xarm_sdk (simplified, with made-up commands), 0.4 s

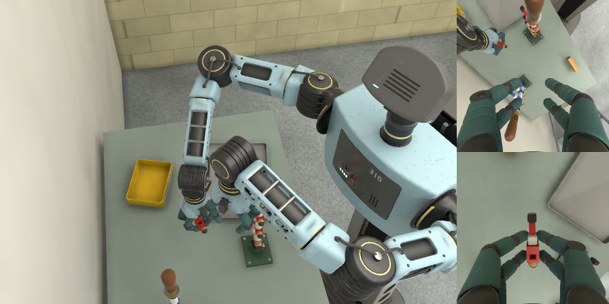R 425 -272 112, 0 0 -100, -100 1 0, 10, tips 19 -13 130, 19 12 130, -19 16 131, -19 -15 131. L 427 -81 415, 0 0 -100, -47 88 0, 36, tips 19 26 131, 19 -26 131, -19 -26 131, -19 26 131. Base. Camera 731 394 1403, -32 -51 -80, -84 54 -1
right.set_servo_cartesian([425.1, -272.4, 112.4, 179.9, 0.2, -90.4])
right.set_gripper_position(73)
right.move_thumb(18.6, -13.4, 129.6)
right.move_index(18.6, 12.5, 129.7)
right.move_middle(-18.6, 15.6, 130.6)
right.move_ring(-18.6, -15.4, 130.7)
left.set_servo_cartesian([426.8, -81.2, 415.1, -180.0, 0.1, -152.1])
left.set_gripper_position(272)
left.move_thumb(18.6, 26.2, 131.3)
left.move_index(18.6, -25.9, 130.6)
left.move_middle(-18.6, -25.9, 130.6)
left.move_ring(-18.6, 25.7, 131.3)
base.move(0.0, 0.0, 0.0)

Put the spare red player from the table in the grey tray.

right.set_servo_cartesian([425.1, -272.1, 112.5, 179.9, 0.2, -90.4])
right.set_gripper_position(0)
right.move_thumb(18.6, -8.7, 127.8)
right.move_index(18.6, 4.5, 126.6)
right.move_middle(-18.6, 3.7, 126.2)
right.move_ring(-18.6, -3.4, 126.4)
left.set_servo_cartesian([426.9, -80.5, 414.9, -180.0, 0.1, -152.2])
left.set_gripper_position(275)
left.move_thumb(18.6, 26.4, 131.3)
left.move_index(18.6, -26.7, 130.6)
left.move_middle(-18.6, -26.7, 130.6)
left.move_ring(-18.6, 25.6, 131.3)
base.move(-42.0, 43.3, -12.5)
